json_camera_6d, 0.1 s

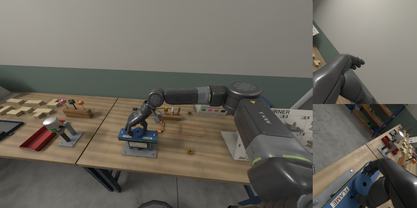R -95 145 540, 0 77 63, -98 14 -17, 46, tips 15 16 124, 24 77 125, 6 78 125, -10 43 56, -22 42 51. L -264 -132 134, 50 -48 73, 84 47 -27, 96, tips 15 12 123, 21 -106 124, 4 -106 125, -13 -107 122, -28 -104 102. Base. Head -15 38. Camera 1430, 1 -78 -63
{"right": {"position": [-0.095, 0.145, 0.540], "rotation": [0.220, 0.618, -0.755, -0.976, 0.142, -0.168], "gripper": 0.046, "thumb": [0.015, 0.016, 0.124], "index": [0.024, 0.077, 0.125], "middle": [0.006, 0.078, 0.125], "ring": [-0.010, 0.043, 0.056], "little": [-0.022, 0.042, 0.051]}, "left": {"position": [-0.264, -0.132, 0.134], "rotation": [0.213, -0.743, -0.635, 0.841, 0.470, -0.267], "gripper": 0.096, "thumb": [0.015, 0.012, 0.123], "index": [0.021, -0.106, 0.124], "middle": [0.004, -0.106, 0.125], "ring": [-0.013, -0.107, 0.122], "little": [-0.028, -0.104, 0.102]}, "base": [0.000, 0.000, 0.000], "head": [-0.262, 0.662]}

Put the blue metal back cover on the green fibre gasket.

{"right": {"position": [-0.095, 0.149, 0.543], "rotation": [0.219, 0.618, -0.755, -0.976, 0.142, -0.167], "gripper": 0.031, "thumb": [0.017, 0.045, 0.117], "index": [0.023, 0.062, 0.122], "middle": [0.005, 0.063, 0.121], "ring": [-0.010, 0.043, 0.056], "little": [-0.021, 0.041, 0.051]}, "left": {"position": [-0.264, -0.133, 0.134], "rotation": [0.214, -0.742, -0.635, 0.841, 0.471, -0.267], "gripper": 0.096, "thumb": [0.015, 0.012, 0.123], "index": [0.021, -0.106, 0.124], "middle": [0.004, -0.106, 0.125], "ring": [-0.013, -0.107, 0.122], "little": [-0.028, -0.104, 0.102]}, "base": [0.000, 0.000, 0.000], "head": [-0.262, 0.662]}
